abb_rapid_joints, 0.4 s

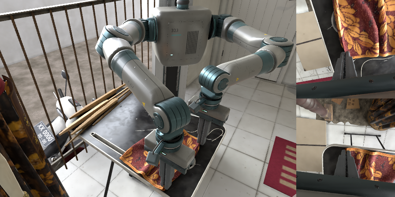R joints 102 21 -122 53 116 -75 74, 793 -259 787, 0 0 -100, -75 -66 0, 2. L joints 91 2 -92 73 92 -88 22, 644 -86 787, -1 0 -100, -75 -66 1, 2. Torso joints 538. Camera 1138 -371 1329, -82 14 -55, 17 99 -1
T_ROB_R: MoveAbsJ [101.9,21.4,-122.3,52.8,116.1,-75.1,73.8], vmax, fine, tool0;
T_ROB_R: g_MoveTo 2.3;
T_ROB_L: MoveAbsJ [91.1,2.3,-92.4,73.5,91.8,-87.9,22.5], vmax, fine, tool0;
T_ROB_L: g_MoveTo 2.4;
Set_torso [537.9];

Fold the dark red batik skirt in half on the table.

T_ROB_R: MoveAbsJ [111.0,27.4,-123.8,63.1,117.6,-78.3,77.5], vmax, fine, tool0;
T_ROB_R: g_MoveTo 4.1;
T_ROB_L: MoveAbsJ [97.1,0.1,-89.3,75.2,96.8,-92.4,25.0], vmax, fine, tool0;
T_ROB_L: g_MoveTo 4.1;
